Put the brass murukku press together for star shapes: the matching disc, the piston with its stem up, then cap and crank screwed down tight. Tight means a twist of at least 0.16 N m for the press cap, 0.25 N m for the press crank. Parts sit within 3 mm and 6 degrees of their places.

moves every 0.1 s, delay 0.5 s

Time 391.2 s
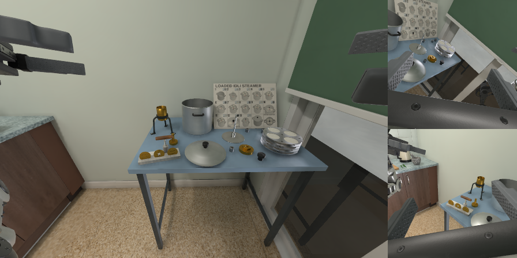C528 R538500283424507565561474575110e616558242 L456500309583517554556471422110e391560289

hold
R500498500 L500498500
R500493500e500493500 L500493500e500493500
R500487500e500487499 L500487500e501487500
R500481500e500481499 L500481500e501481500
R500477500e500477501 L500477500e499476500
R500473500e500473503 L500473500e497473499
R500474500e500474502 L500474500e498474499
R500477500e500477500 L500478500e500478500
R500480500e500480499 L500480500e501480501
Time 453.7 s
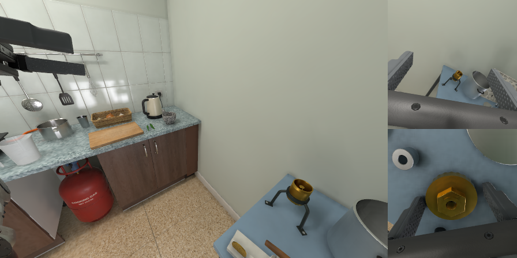C528 R619639206500600500600500508086e611529160 L456500309583517554556471422110e391560289

hold
R500488502
R500477506500498500500
R498468519500492500500
R496464532500486500500
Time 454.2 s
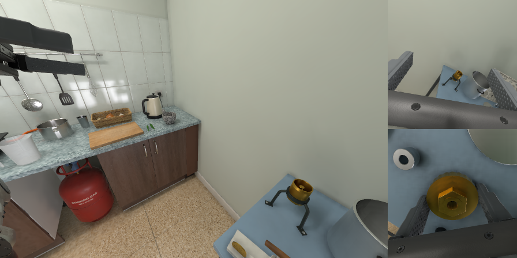C528 R619639206500600500600500508068e611529160 L456500309583517554556471422110e391560289

R496462540500483500500
R496463541500483500500e509511510
R495464541500483500500
R495464541500482500500
R495464541500482500500
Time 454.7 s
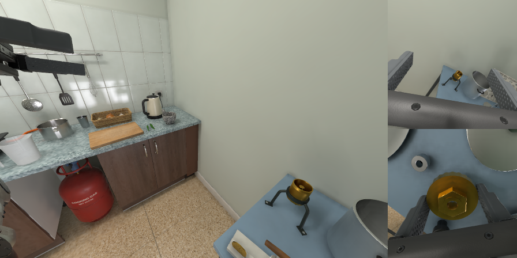C528 R618627214500600500598500519068e609527158 L456500309583517554556471422110e391560289

R495465541500483500500
R496466542500483500500
R496468544500483500500
R495473547501482500500
R494479549501482500500
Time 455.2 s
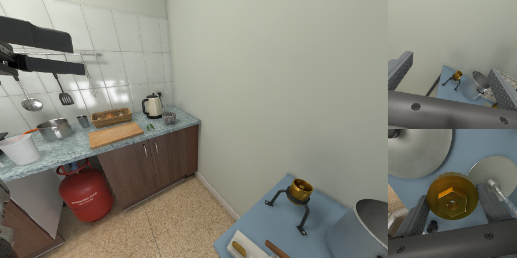C528 R615607236500600500587500550068e616532167 L456500309583517554556471422110e391560289

R494487551500482500500
R494492553500482500500e509507556
R494496554500482500500
R494498554501483499500
R493500554501483500500
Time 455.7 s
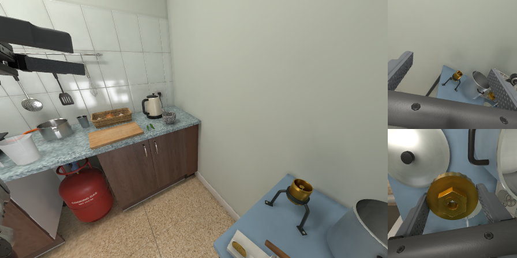C528 R613592257500600500568500573068e624538184 L456500309583517554556471422110e391560289

R494500554501483500500
R494500554501483500500
R494501554501483499500
R494503554500483499500
R495506553500483500500
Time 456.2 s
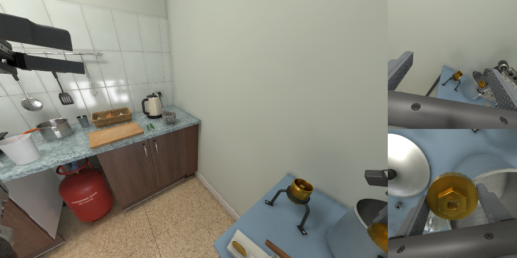C528 R609589289500600500538501593068e627542220 L456499309583517554556471422110e391559289

R495512549501484500500
R496516542501486499500
R498516526501491499500
R500513510501496500500
R502508501
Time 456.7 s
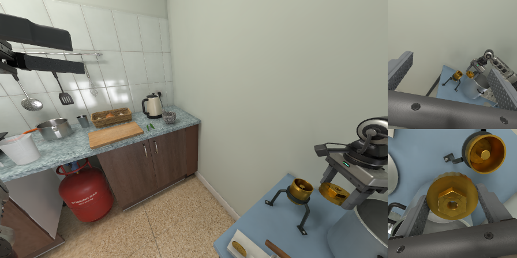C528 R606590318500600499506501600068e616542247 L456500309583517554556471422110e391559289

hold
hold
hold
hold
hold
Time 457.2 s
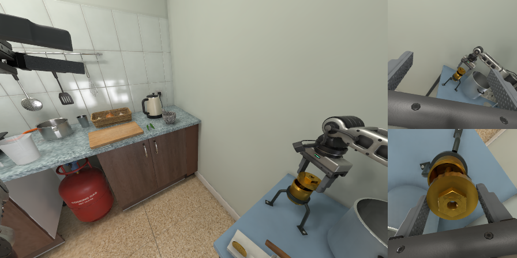C528 R604597330500600500492500600068e608544258 L456500309583517554556471422110e391559289

hold
hold
hold
R491499498
R482499496
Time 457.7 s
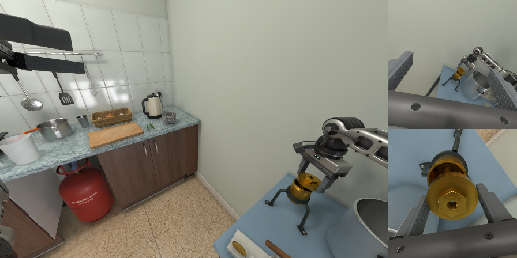C528 R604597330500600500492500600068e608544258 L456500309583517554556471422110e391559289

R486500497
R495502499
R500504500
R500505500
R500506500
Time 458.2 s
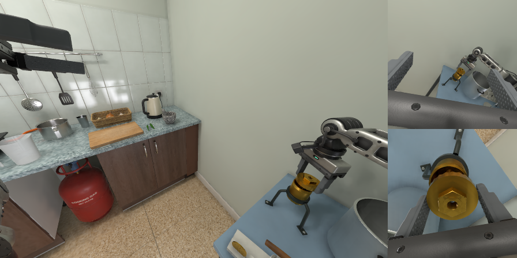C528 R601597329500600500492500600068e608545257 L456500309583517554556471422110e391559289

R500506500
hold
R500501500
hold
hold
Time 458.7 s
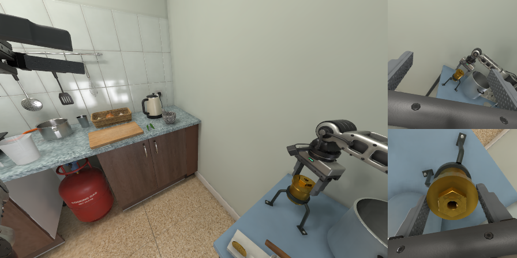C528 R600600329500600500492500600068e608546257 L456500309583517554556471422110e391559289

R500501500500522500500
R500501500500545500500
R500501500500553500500
R500501500500553500500
R500501500500554500500
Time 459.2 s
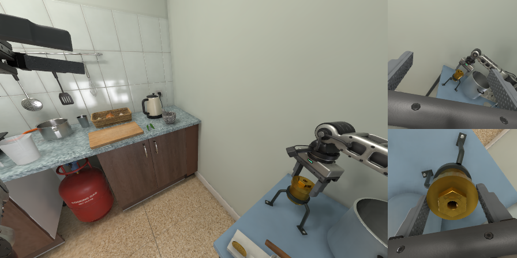C528 R600600329500600500492500600068e608546257 L456500309583517554556471422110e391559289

R500501500500554500500
R500501500500554500500
R500501500500554500500
R500501500500554500500
R501501500500554500500
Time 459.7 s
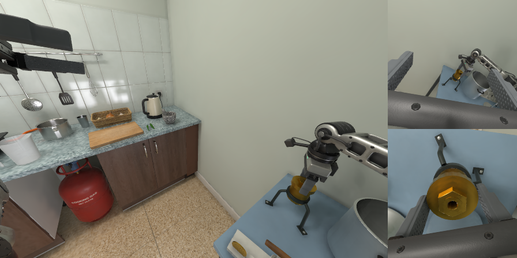C528 R600600329500600500574500567068e608547257 L456500309583517554556471422110e391559289

R501501500500553500500
R501501500500553500500
R500501500500554500500
R500501500500554500500
R500501499500554500500
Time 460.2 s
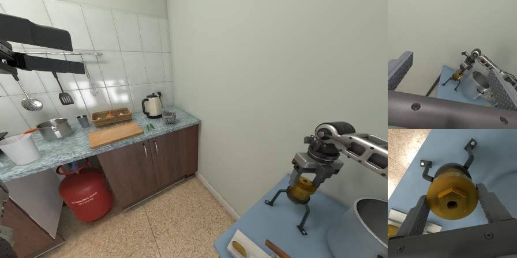C528 R600600329500600500597500474068e608548257 L456500309583517554556471422110e391559289

R500501499500554500500
R500501499500554500500
R500501499500554500500
R500501499500554500500
R500500499500554500500
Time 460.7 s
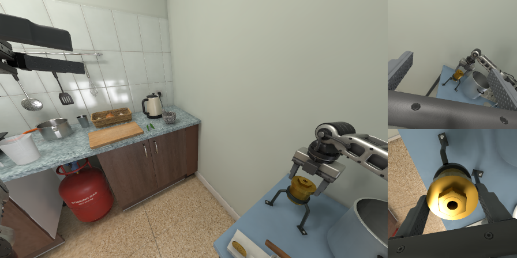C528 R600601329500600500540500408068e607550257 L456500309583517554556471422110e391559289

R500500499500553500500
R500501499500550500510
R500501500500532500508
hold
hold
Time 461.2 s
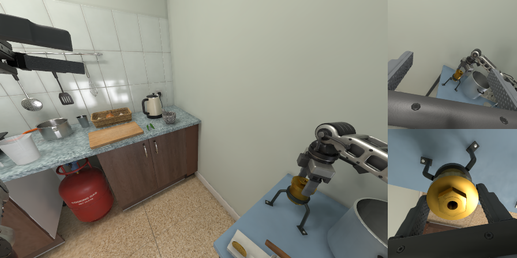C528 R600601329500600500437500423068e607552257 L456500309583517554556471422110e391559289

R500499500500496500500
R500499500500479500500
R501500500500459500500
R501500500500449500500
R500500500500448500500
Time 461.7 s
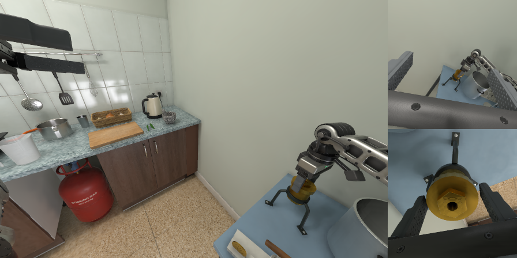C528 R600601329500600500408500461076e606553257 L456500309583517554556471422110e391559289

R500500500500448500500
R500500501500447500500
R500500501500447500500
R500500500500448500500
R500500500500448500500
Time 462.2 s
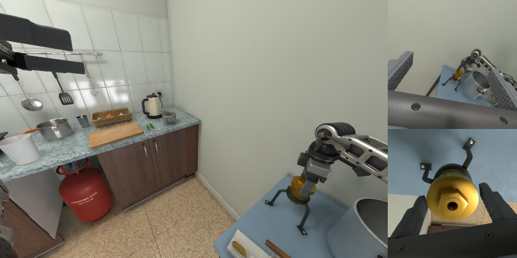C528 R600601329500600500455500411076e607551257 L456500309583517554556471422110e391559289

R500500500500447500500
R499500500500447500500
R500500500500448500500
R500500500500448500500
R500500500500448500500
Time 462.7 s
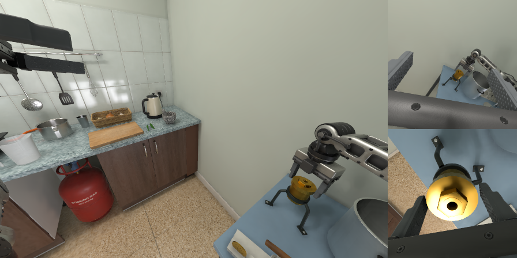C528 R600601329500600500539500408076e607550257 L456500309583517554556471422110e391559289

R500500500500447500500
R500500500500447500500
R500500500500448500500
R500500500500448500500
R500500500500448500500
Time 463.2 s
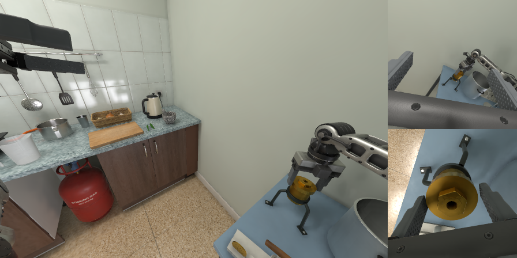C528 R600601329500600500598500481076e608548257 L456500309583517554556471422110e391559289

R500500500500447500500
R500500500500447500500
R500500500500448500500
R500500500499448500500
R500500500499447500500
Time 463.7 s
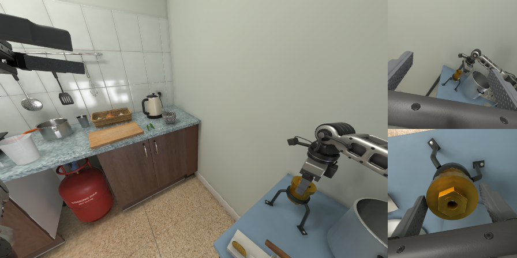C528 R600601329500600500564500577076e608547257 L456500309583517554556471422110e391559289

R500500500500447500500
R500500500501448500500
R500500500500448500500
R500500500500448500500
R500500500500447500500
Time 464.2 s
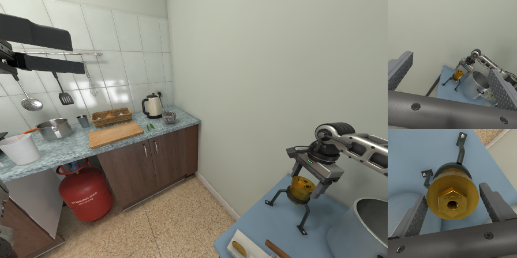C528 R600601329500600500472500596076e608546257 L456500309583517554556471422110e391559289

R500500500500451500500
R500500500500469500500
hold
hold
R500500500500500500489
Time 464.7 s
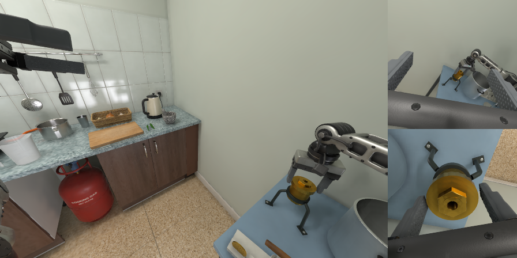C528 R600601329500600500405500531076e608545257 L456500309583517554556471422110e391559289

hold
hold
hold
R500500500500500500497
hold
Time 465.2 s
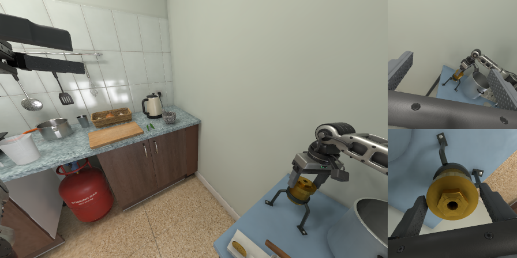C528 R600601329500600500400500504068e608545257 L456500309583517554556471422110e391559289

hold
R500500500500522500500
R500500500500543500500
R500500500500552500500
R500500500500552500500
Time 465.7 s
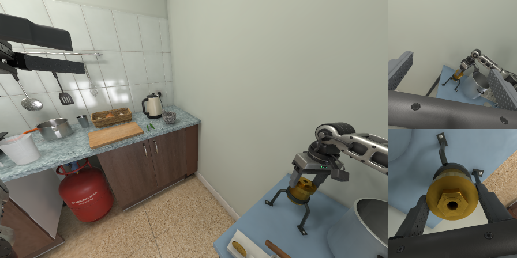C528 R600601329500600500400500504068e608545257 L456500309583517554556471422110e391559289

R500500500500553500500
R500500500500553500500
R500500500500552500500
R500500500500552500500
R500500500500553500500
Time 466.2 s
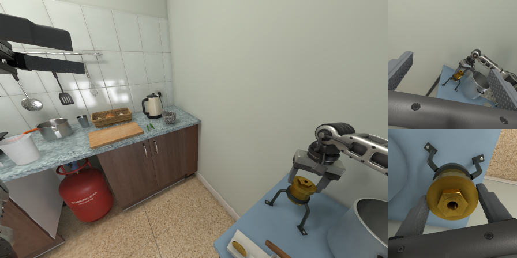C528 R600601329500600500420500560068e608545257 L456500309583517554556471422110e391559289

R500500500500553500500
R500500500500552500500
R500500500500552500500
R500500500500553500500
R500500500500553500500
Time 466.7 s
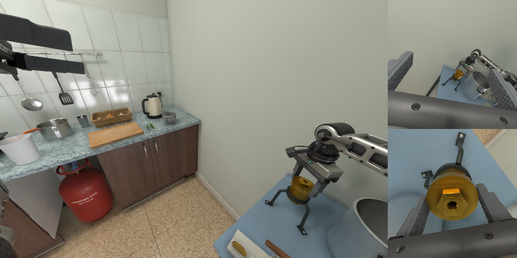C528 R600601329500600500514500599068e608546257 L456500309583517554556471422110e391559289

R500500500500552500500
R500500500500552500500
R500500500500553500500
R500500500500553500500
R500500500501552500500
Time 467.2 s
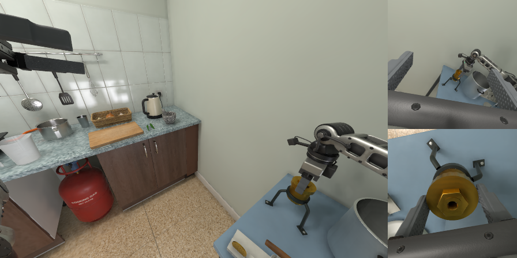C528 R600601329500600500585500553068e608547257 L456500309583517554556471422110e391559289

R500500500501552500500
R500500500500553500500
R500500500500553501500
R500500500500552500500
R500500500500552500500
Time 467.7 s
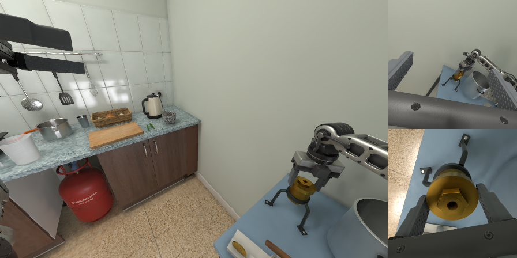C528 R600601329500600500587500451068e608548257 L456500309583517554556471422110e391559289

R500500500500553500500
R500500500500553500500
R500500500500552500500
R500500500500552500500
R500500500500553500500
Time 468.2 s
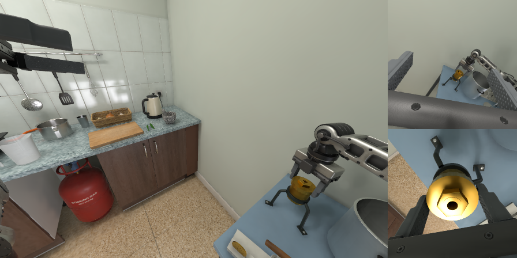C528 R600601329500600500518500402068e607549257 L456500309583517554556471422110e391559289

R500500500500549500510
R500500500500531500508
hold
R500500500500502500500
hold
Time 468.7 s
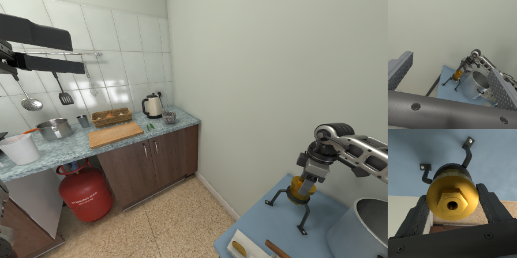C528 R600601329500600500429500430068e607551257 L456500309583517554556471422110e391559289

hold
R500500500500478500500
R500500500500456500500
R501500500500448500500
R500500500500448500500
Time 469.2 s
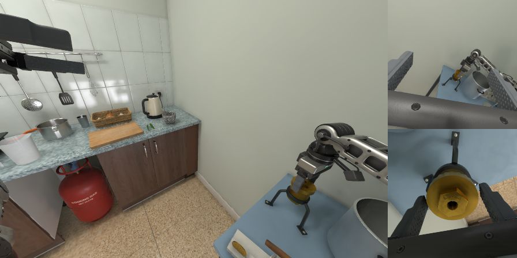C528 R600601329500600500408500461076e607552257 L456500309583517554556471422110e391559289

R500500499500448500500
R500500500500447500500
R500500500500447500500
R499500500500448500500
R500500500500448500500
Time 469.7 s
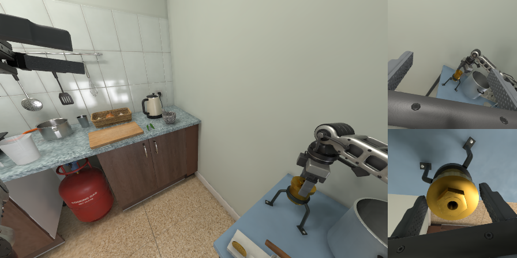C528 R600601329500600500446500416076e607551257 L456500309583517554556471422110e391559289

R500500500500447500500
R500500500500447500500
R500500500500448500500
R500500500500448500500
R500500500500448500500
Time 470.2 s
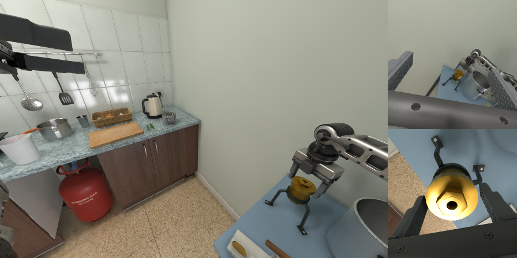C528 R600601329500600500539500408076e607549257 L456500309583517554556471422110e391559289

R500499500500447500500
R500500500500447500500
R500500500500448500500
R500500500500448500500
R500500500500447500500
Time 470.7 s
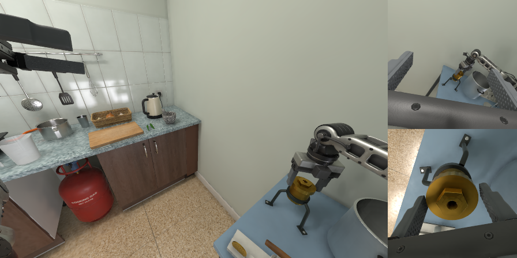C528 R600601329500600500598500481076e608548257 L456500309583517554556471422110e391559289

R500500500500447500500
R500500500500448500500
R500500500499448500500
R500500500499448500500
R500500500500447500500
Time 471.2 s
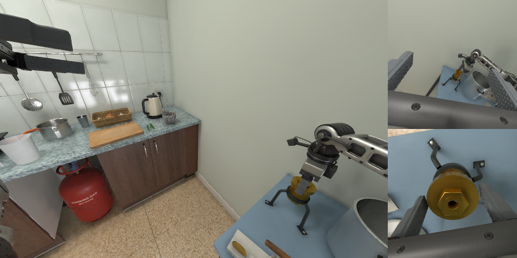C528 R600601329500600500564499577076e608546257 L456500309583517554556471422110e391559289

R501500500500447500500
R501500500500448500500
R500500500500448500500
R500500500500447500500
R500500500500447500500
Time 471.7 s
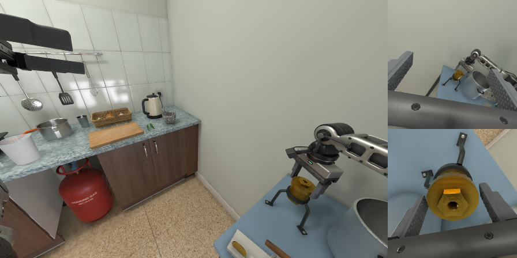C528 R600601329500600500482500598076e608546257 L456500309583517554556471422110e391559289

R500500500500451500500
R500500500500470500500
R500500500500489500500
hold
R500500500500500500488
